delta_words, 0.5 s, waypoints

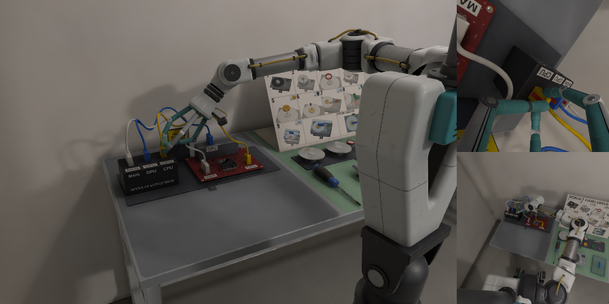R -177 504 968, -62 73 -29, -64 -68 -34, 30, tips 0 21 186, 14 16 202, -15 14 201. Base. Camera 607, 0 47 89, 100 -1 0

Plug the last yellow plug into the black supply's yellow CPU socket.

R left 1 up 6 near 1 tipright 1 close 22t500492504i485493496m515492496 B500500500
